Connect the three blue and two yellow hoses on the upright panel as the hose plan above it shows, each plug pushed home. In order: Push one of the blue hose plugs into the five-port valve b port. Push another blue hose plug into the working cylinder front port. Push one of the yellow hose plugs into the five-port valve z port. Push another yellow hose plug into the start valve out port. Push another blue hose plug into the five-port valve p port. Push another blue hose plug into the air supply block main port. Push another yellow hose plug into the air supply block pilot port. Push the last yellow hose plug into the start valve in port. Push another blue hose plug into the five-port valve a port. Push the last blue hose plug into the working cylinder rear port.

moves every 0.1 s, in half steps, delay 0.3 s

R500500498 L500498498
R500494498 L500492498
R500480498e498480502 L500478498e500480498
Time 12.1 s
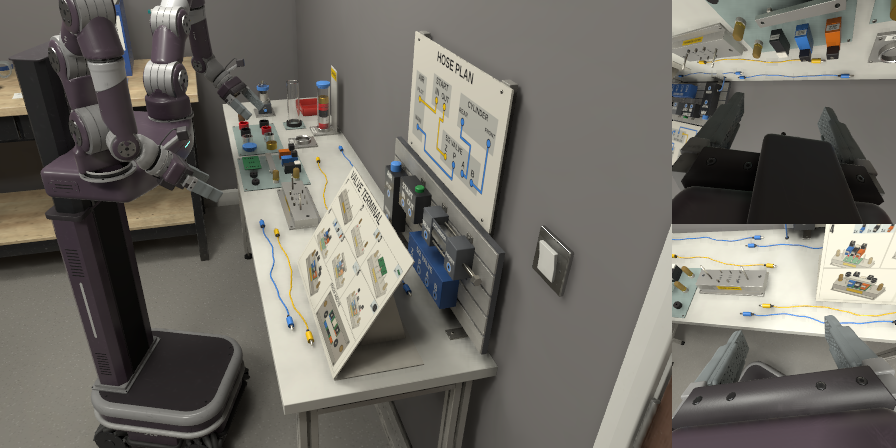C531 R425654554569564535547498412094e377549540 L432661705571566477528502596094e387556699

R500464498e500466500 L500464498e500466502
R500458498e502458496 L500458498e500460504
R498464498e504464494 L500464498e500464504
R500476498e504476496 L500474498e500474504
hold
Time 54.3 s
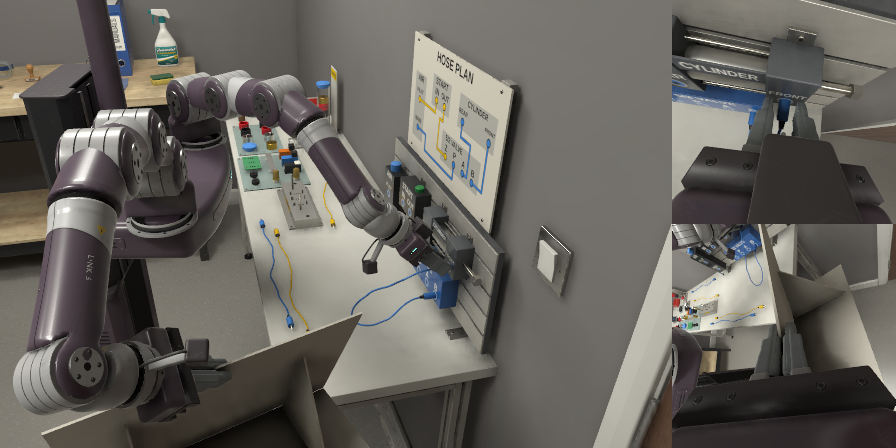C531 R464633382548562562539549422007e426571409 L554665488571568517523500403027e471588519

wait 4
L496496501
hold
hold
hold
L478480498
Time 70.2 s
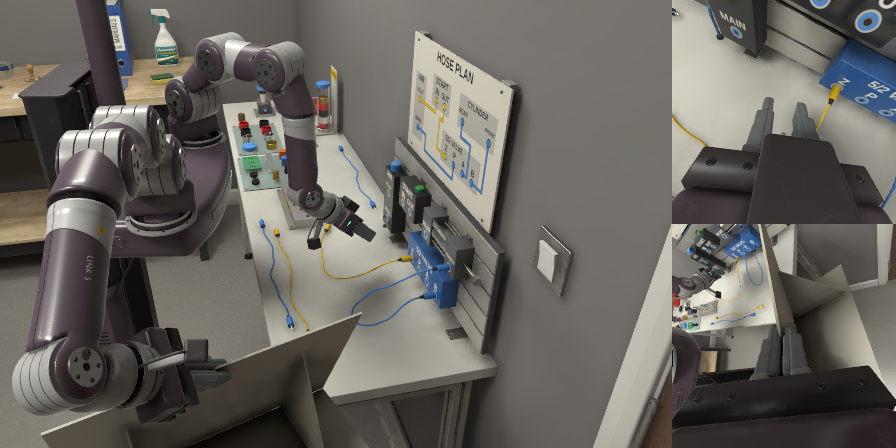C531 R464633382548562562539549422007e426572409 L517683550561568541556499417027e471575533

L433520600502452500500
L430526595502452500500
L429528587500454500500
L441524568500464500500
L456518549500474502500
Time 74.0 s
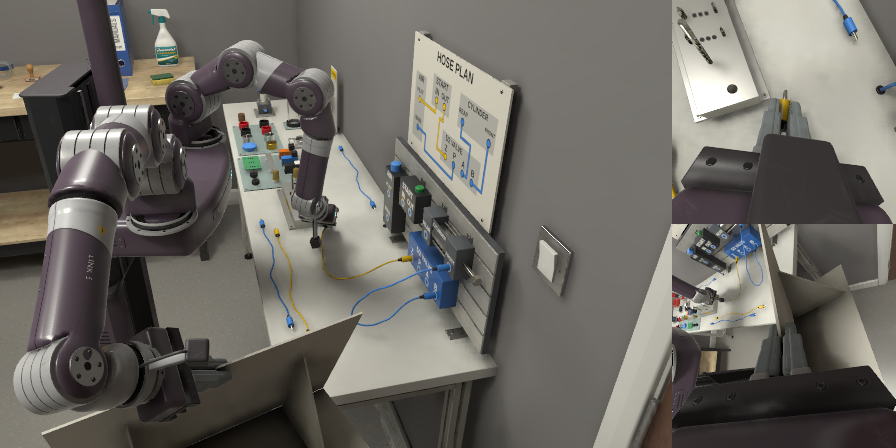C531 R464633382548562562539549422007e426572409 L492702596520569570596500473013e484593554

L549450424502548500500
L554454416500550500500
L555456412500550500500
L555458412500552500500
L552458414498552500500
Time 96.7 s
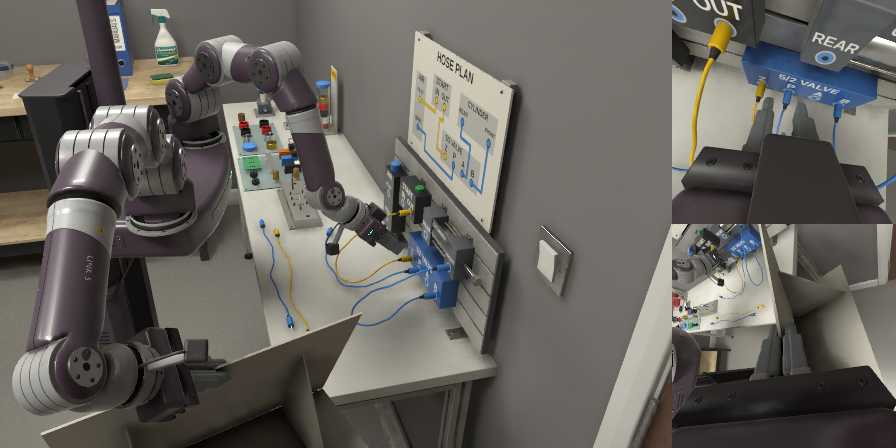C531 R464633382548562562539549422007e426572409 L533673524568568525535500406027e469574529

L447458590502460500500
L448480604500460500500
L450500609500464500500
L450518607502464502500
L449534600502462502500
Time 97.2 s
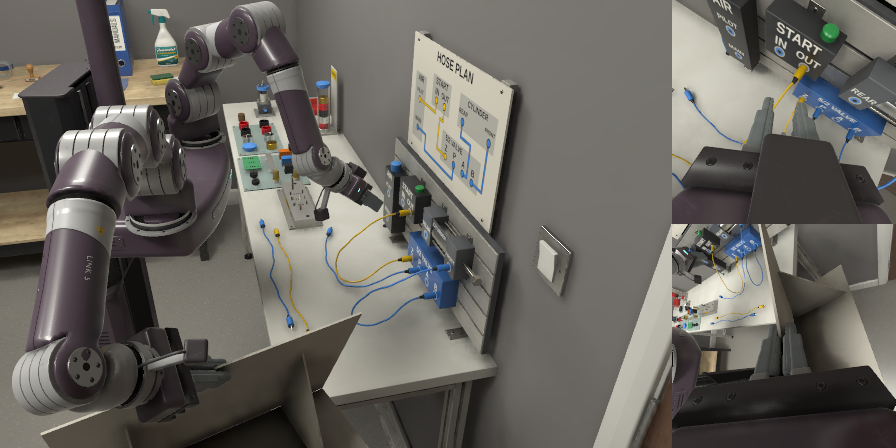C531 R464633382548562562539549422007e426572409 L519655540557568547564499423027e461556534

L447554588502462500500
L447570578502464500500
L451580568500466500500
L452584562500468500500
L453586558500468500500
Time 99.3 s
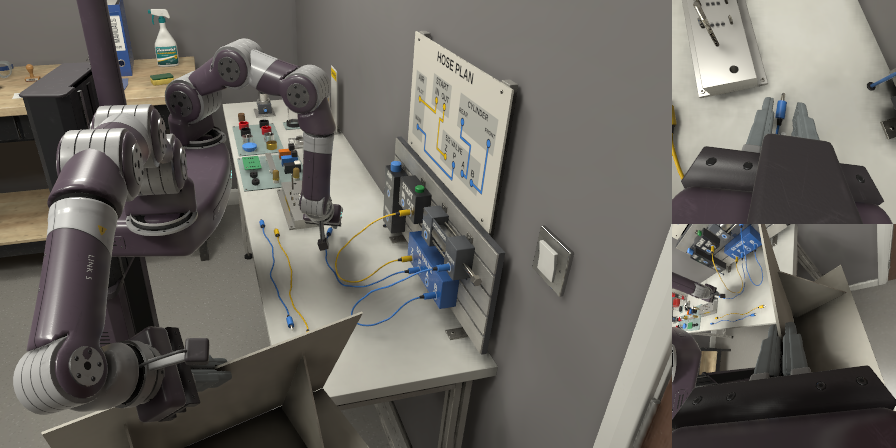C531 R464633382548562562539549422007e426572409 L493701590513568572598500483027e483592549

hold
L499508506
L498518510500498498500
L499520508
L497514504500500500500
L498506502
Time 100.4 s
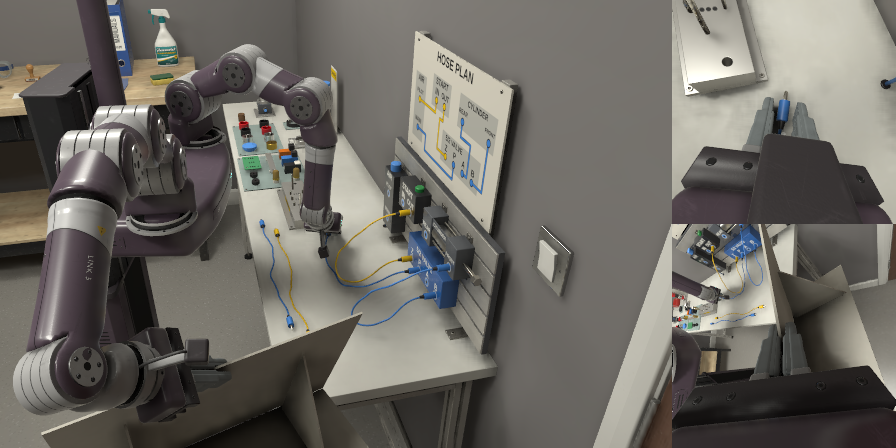C531 R464633382548562562539549422007e426572409 L494707591513568572599500483026e484599550

hold
hold
hold
hold
hold
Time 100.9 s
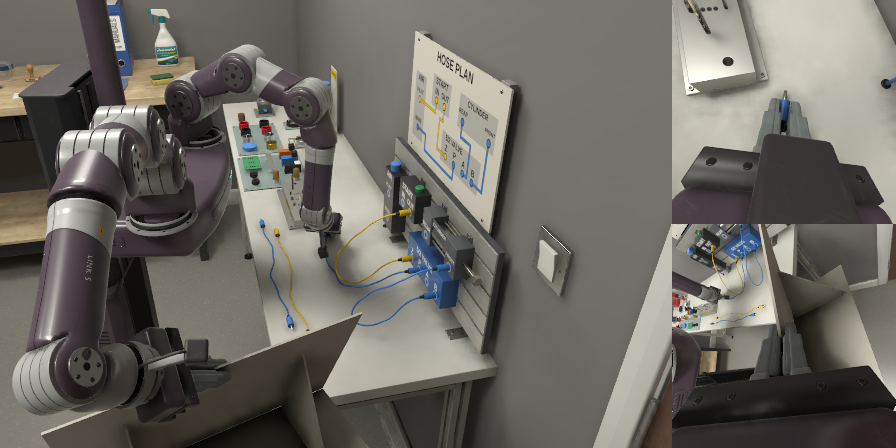C531 R464633382548562562539549422007e426572409 L493707591513568573599500483013e484599550

L499478504
L500454502
L502428500
L506416499500502500500
L513436496500518500500
L521462496502536500500
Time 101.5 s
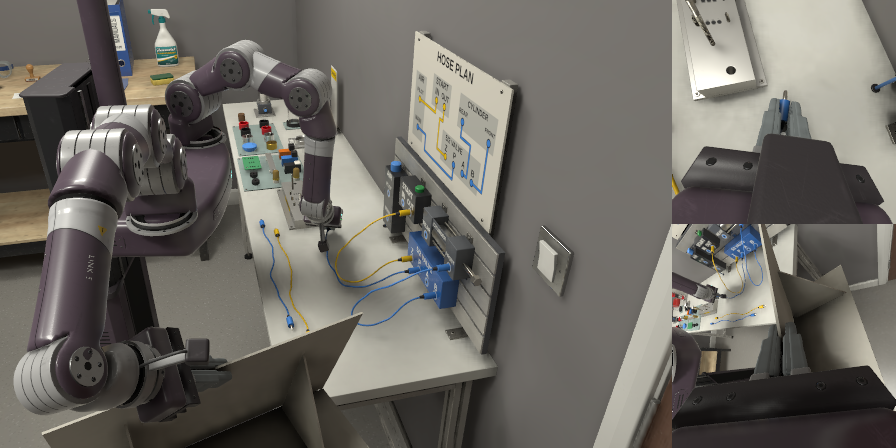C531 R464633382548562562539549422007e426572409 L494700591513568572598500482013e483594550

L526480493502546500500
L528486489500548500500
L531490487498548500500
L531492487498548500500
L531496485500548500500
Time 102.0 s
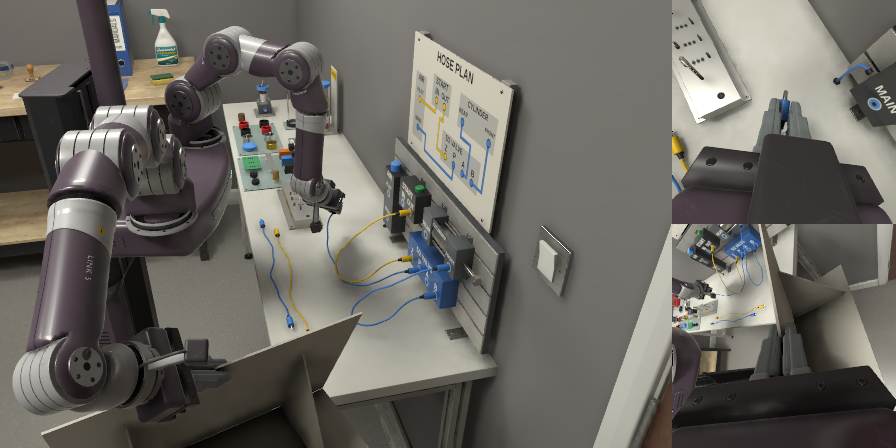C531 R464633382548562562539549422007e426572409 L499688589532568566590500457013e479580551

L531500485500548500500
L529504487498548500500
L529504487498550500500
L529506487500550500500
L528508489500546500500
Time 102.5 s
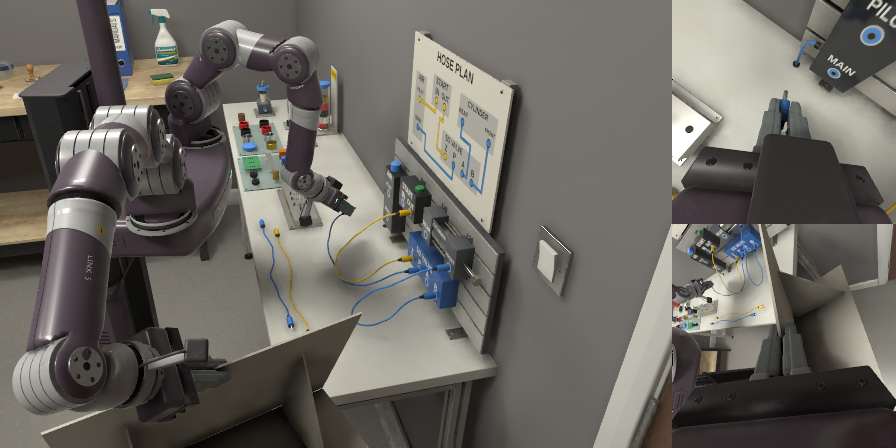C531 R464633382548562562539549422007e426572409 L508687585557569545562500422013e477578557

L532510492498538500500
L535514496498528500500
L536514505
L535514508500504500500
L521508508
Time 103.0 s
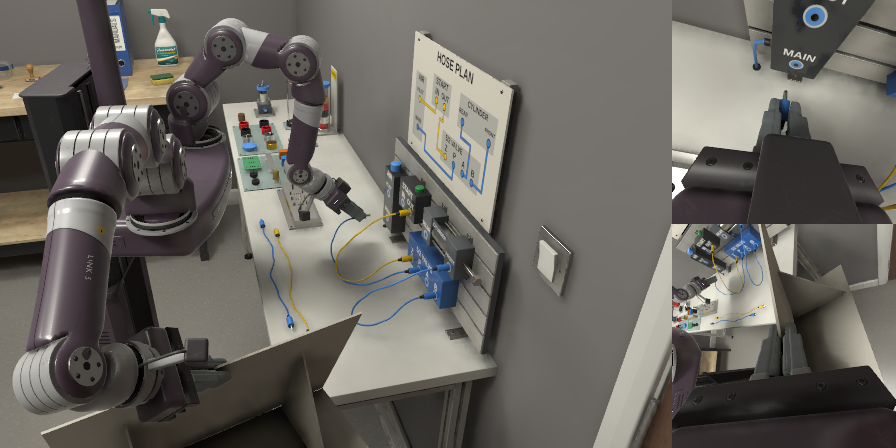C531 R464633382548562562539549422007e426572409 L516690581569569519527500404013e479580569

hold
hold
hold
L500498502
L502498502
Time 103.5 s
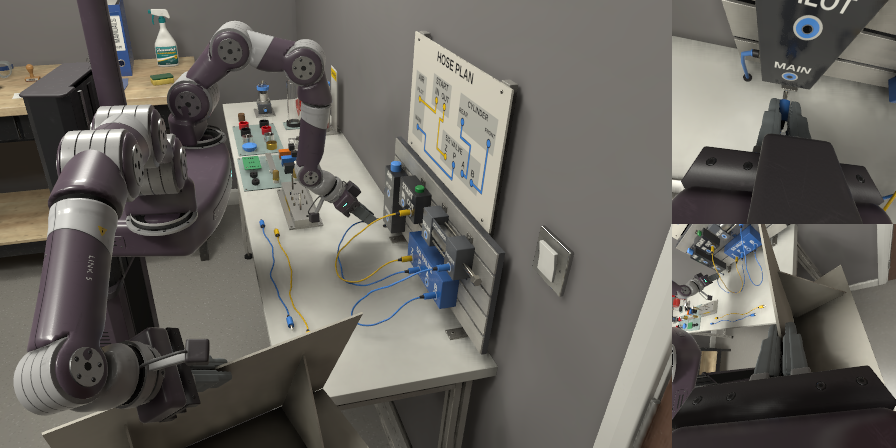C531 R464634382548562562539549422007e426572409 L522693582570569517523500403013e481583572

L509496504
L517494505500500502500
L517494505
L515496505
L513498504
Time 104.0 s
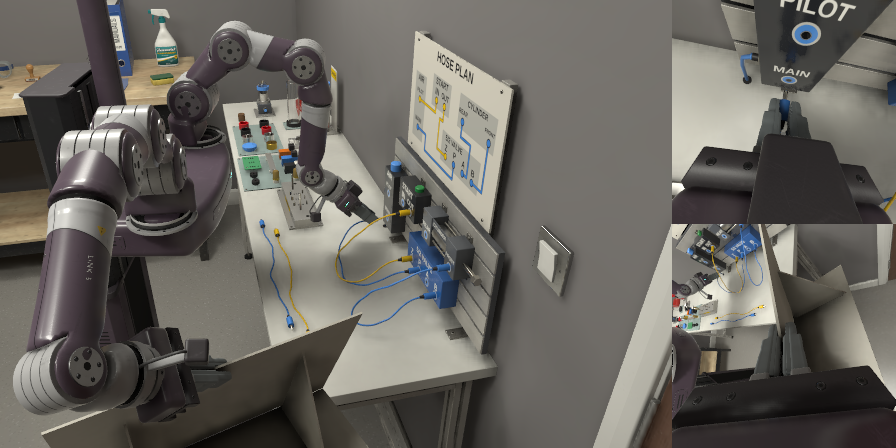C531 R464633382548562562539549422007e426572409 L524692582570569517523500403013e481583572

L511498506
L511498506
L513496506
L511496506
hold
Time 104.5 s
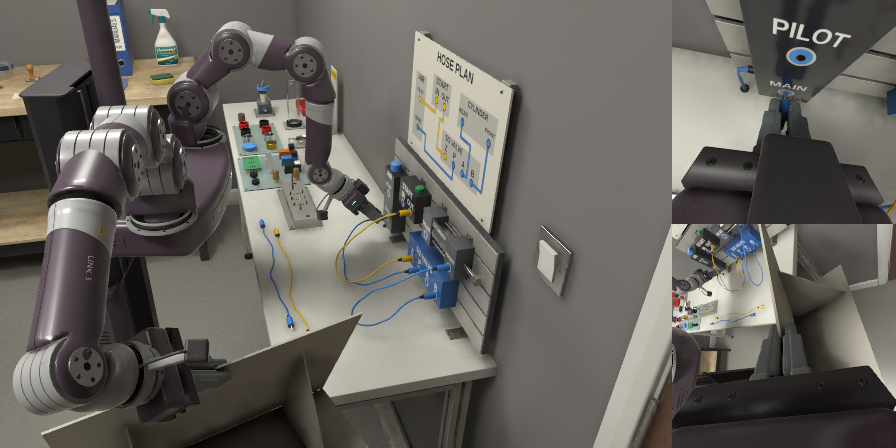C531 R464634382548562562539549422007e426572409 L528692582569571516523500403013e482582573

hold
hold
L511496506
L519496508
L527496509500500498500
L531496510
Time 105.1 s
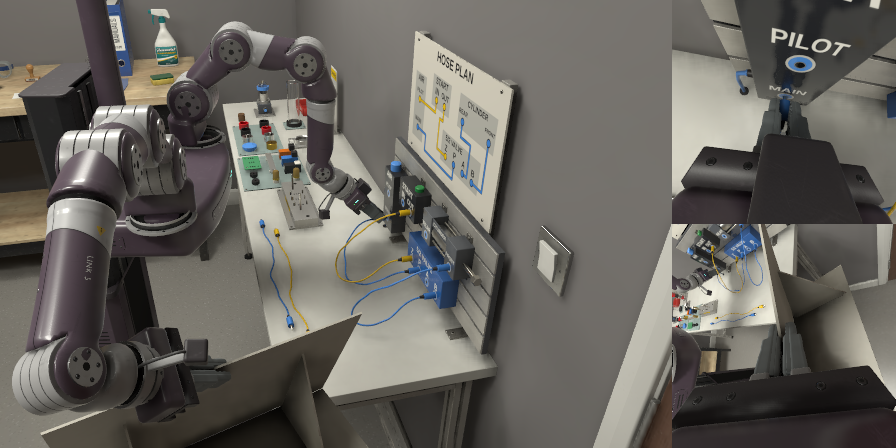C531 R464633382548562562539549422007e426572409 L529692583569571516523500403013e482582574

L529496509
hold
hold
hold
L515496507
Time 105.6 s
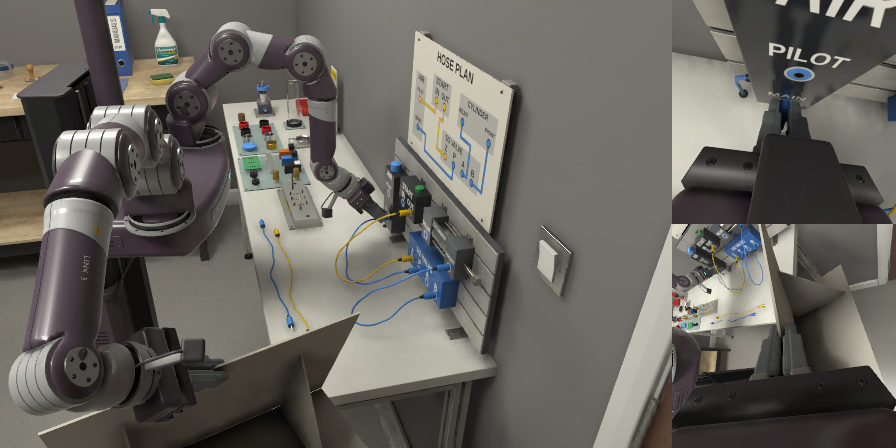C531 R463633382548562562539548422007e426572409 L530692583567572516523500403013e482582574

L507496505
L500496502
L496498501
L494498501
hold
hold
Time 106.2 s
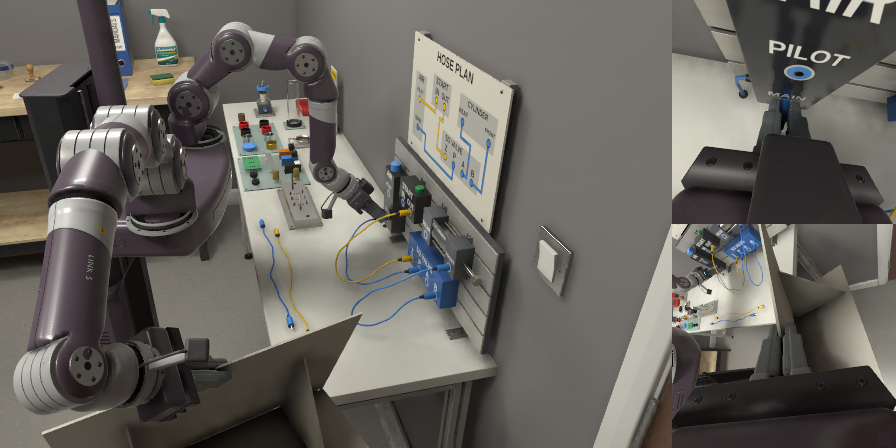C531 R464633382548562562538549422007e426572409 L530692583568571516523500403012e482582574

L498498502500500500514
L500498502
hold
hold
hold
hold
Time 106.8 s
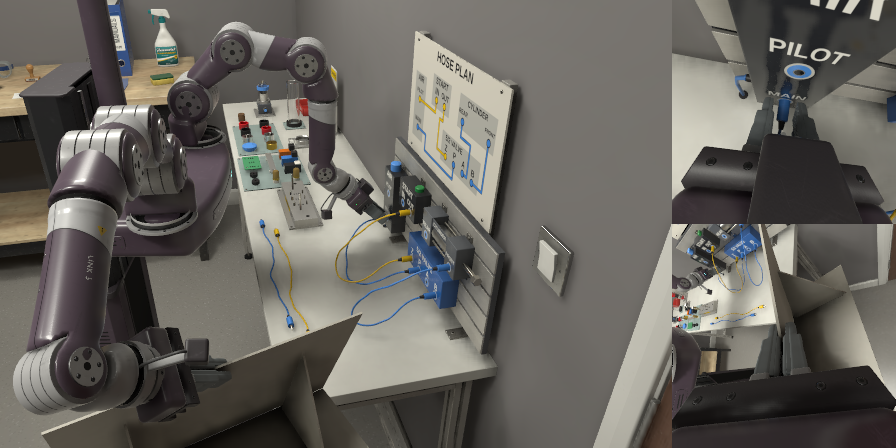C531 R464633382548562562539549422007e426572409 L530692583569570516523500403026e482582574

hold
L482482499
L467466494
L452462493500492500500
L444466494500480500500
L436474496500468500500
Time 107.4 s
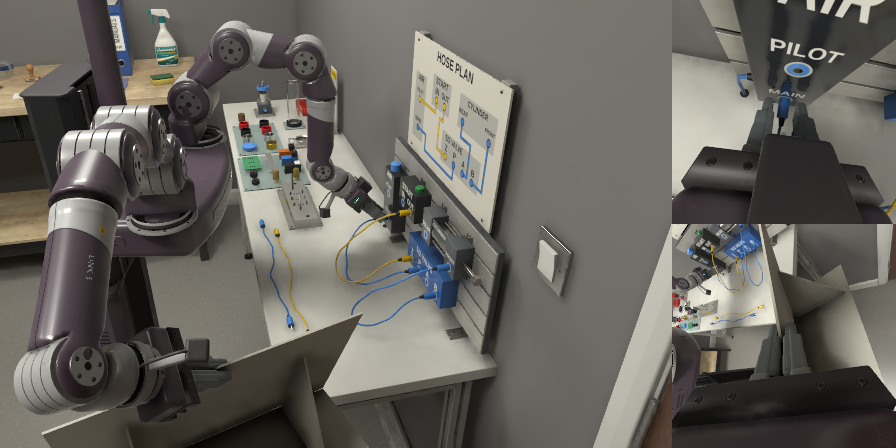C531 R464633382548562562539549422007e426572409 L528689583569570516523500403026e481581574

L429482499500458500500
L426488503500452500500
L430494505500450500500
L432498506500450500500
L432498506502452500500
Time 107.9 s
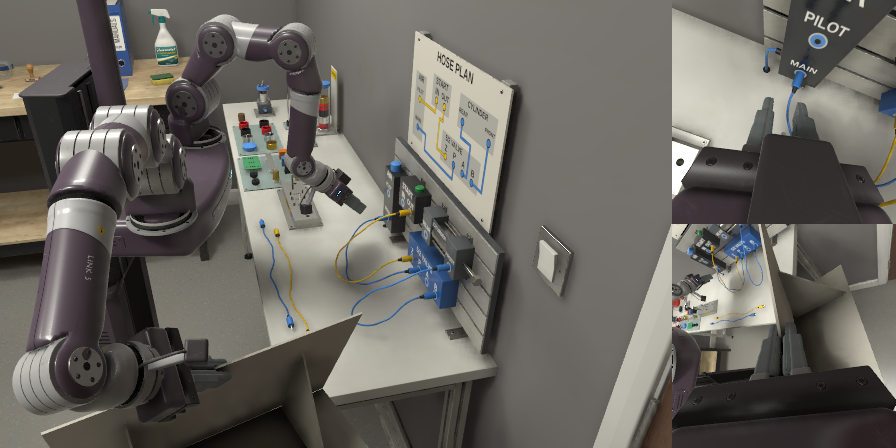C531 R464634382548562562538549421007e426572409 L512682581563570533547500412026e476573564

L430500505502452500500
L426502505502450500500
L426502505500450500500
L428502505500450500500
L432504504500450500500
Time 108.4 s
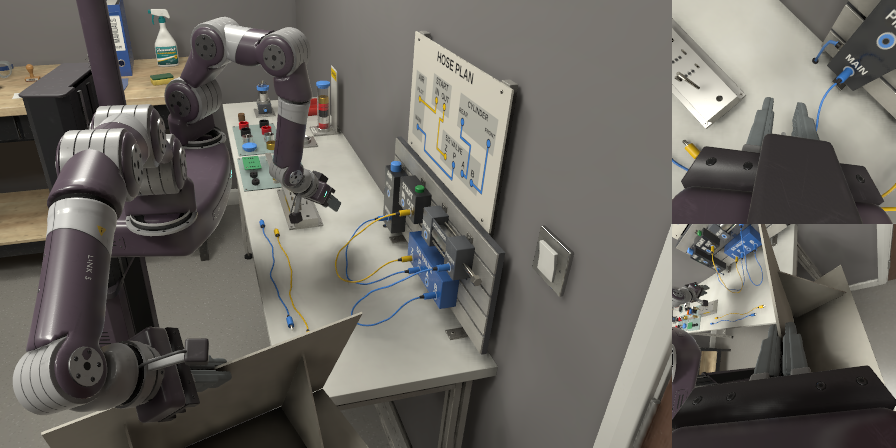C531 R464633382548562562539549421007e426572409 L494681582543570558580500441026e472572549

L434508504502452500500
L429516501500452500500
L425524500500450502500
L429530499500450502500
L437536499500454500500
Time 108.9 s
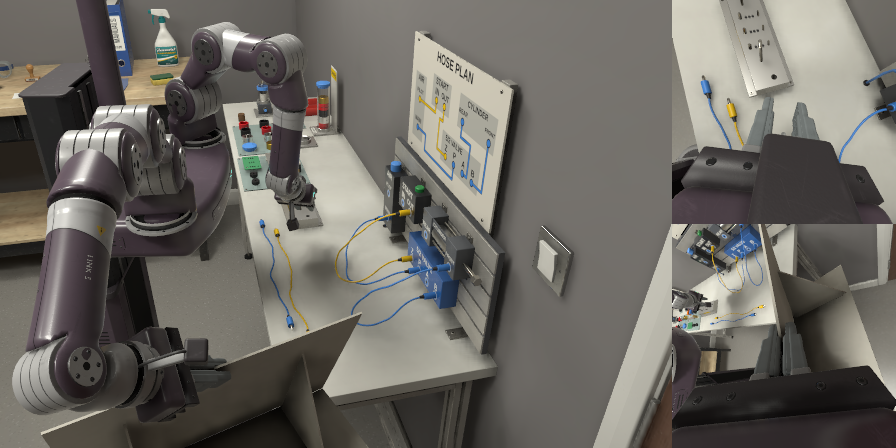C531 R464633382548562562539549421007e426572409 L476682583514569572598500481026e470573540

L451532499500464500500
L467522500500474500500
L484510501
hold
L495500503
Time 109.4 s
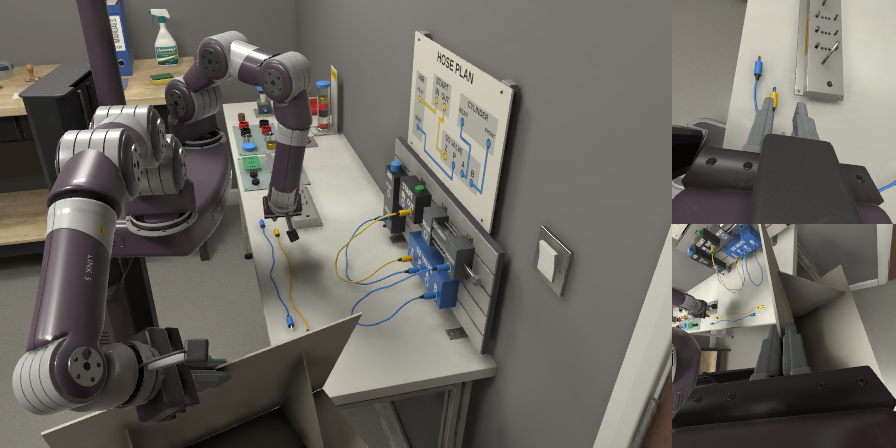C531 R464633382548562562539549422007e426572409 L460690582486568572598499520026e473581537

L498500502
L497502504500498502500
L493514515
L489528526498496500500
L488538530498496500500
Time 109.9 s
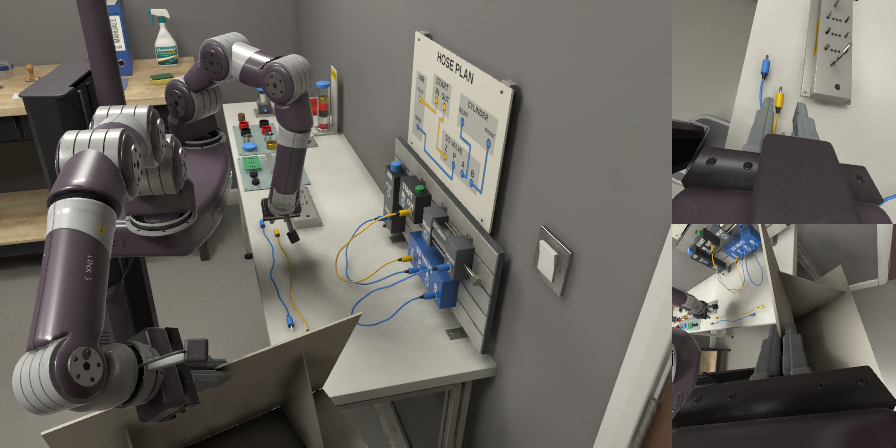C531 R464633382548562562539549422007e426572409 L459691582483568571597499523026e474583537

L488542530500496500500
L490538521500498500500
L494532511
L497518506
hold
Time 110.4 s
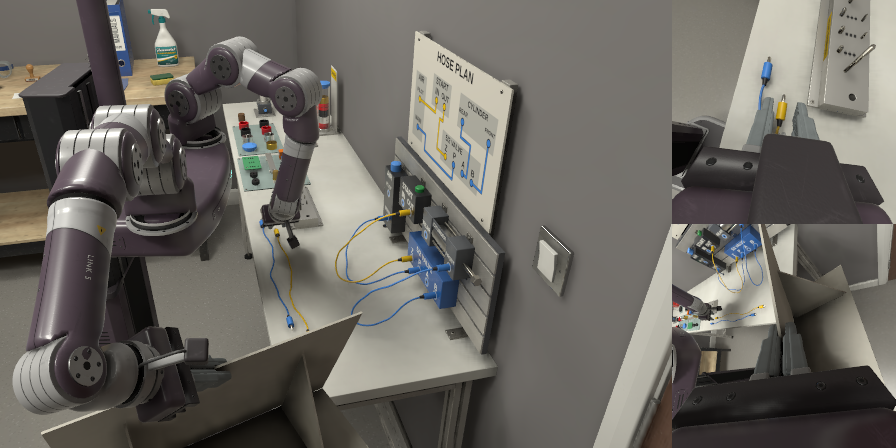C531 R464633382548562562539549422007e426572409 L457700589480568571596501527026e478591542

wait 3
L500500502
hold
hold
L499508504
L501514504
L499514504
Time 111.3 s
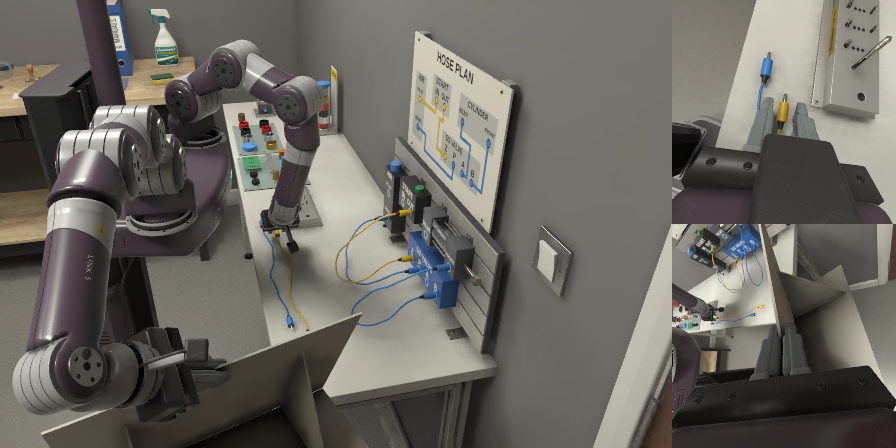C531 R464633382548562562539549422007e426572409 L456703589480568570596501527026e479596543

L500512502
hold
L498502502
hold
L498500502500500498473
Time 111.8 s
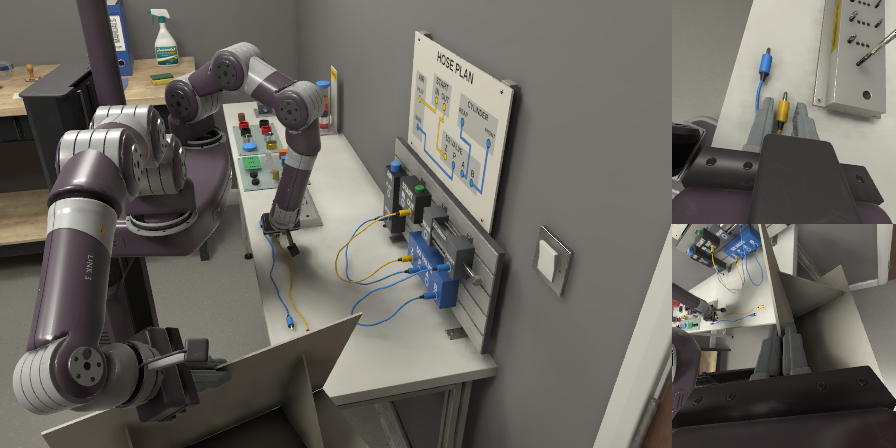C531 R464633382548562562539549422007e426572409 L457706590480568571596501527026e479599544

hold
hold
hold
hold
hold
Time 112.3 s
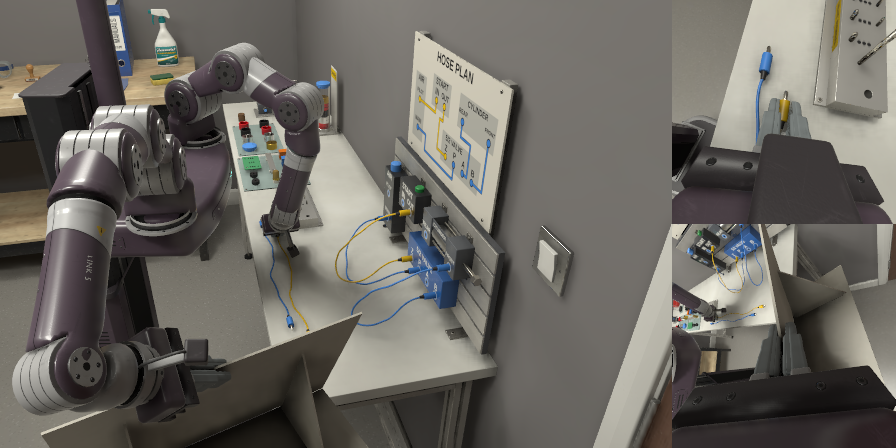C531 R464633382548562562539549422007e426572409 L456707590481568571596500527013e479599543

L500476502
L502450502
L506426501
L514414503500504502500
L528428501500520502500
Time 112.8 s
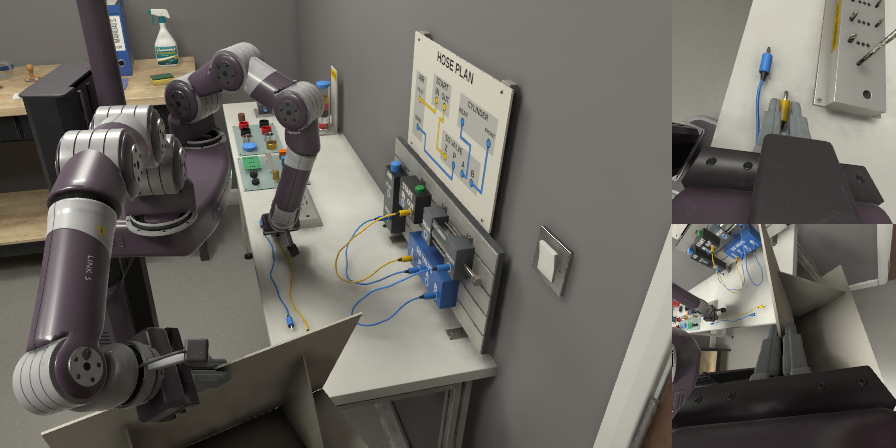C531 R464633382548562562539549422007e426572409 L456705590481568571596500527013e479597543

L540454501502538500500
L553468500502548500500
L562472495502552500500
L568472494500552498500
L570474495500552498500
